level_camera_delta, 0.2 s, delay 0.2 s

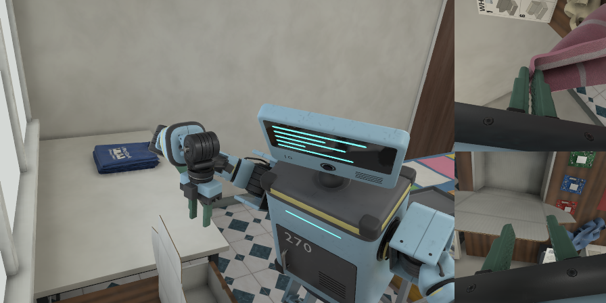R -42 564 826, 1 100 -1, 73 -1 -68, 42. L 197 662 277, -44 56 -70, 59 77 25, 5. Base. Camera 1769, 2 40 91, 100 -6 0

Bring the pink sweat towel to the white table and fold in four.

L501482500499501497501 B500500500
